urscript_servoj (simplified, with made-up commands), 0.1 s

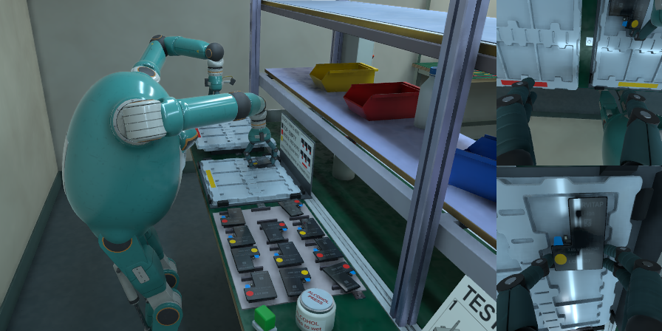R joints 106 -4 -94 45 97 -76 70, 475 166 32, 10 -7 -99, 100 1 10, 71, tips 0 -46 145, 12 42 146, -12 42 146. L joints 82 100 -56 132 -71 90 -36, 315 318 211, 0 1 -100, 0 -100 -1, 126, tips 0 75 145, 12 -74 147, -12 -74 147. Torso joints 475. Base. Camera 48 -1344 709, 22 89 -40, 97 -23 1
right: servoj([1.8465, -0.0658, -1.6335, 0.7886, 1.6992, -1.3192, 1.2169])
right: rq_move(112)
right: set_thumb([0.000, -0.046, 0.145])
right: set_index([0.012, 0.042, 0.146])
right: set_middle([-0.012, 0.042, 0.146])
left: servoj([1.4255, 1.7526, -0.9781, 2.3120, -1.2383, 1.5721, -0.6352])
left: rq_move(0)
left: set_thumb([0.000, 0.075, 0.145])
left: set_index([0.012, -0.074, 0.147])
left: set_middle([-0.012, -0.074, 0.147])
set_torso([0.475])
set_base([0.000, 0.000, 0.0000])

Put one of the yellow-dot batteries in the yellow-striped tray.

right: servoj([1.8372, -0.0741, -1.6358, 0.7761, 1.6942, -1.3135, 1.2124])
right: rq_move(142)
right: set_thumb([0.000, -0.036, 0.145])
right: set_index([0.012, 0.035, 0.146])
right: set_middle([-0.012, 0.034, 0.146])
left: set_thumb([0.000, 0.075, 0.146])
left: set_index([0.012, -0.073, 0.147])
left: set_middle([-0.012, -0.073, 0.147])
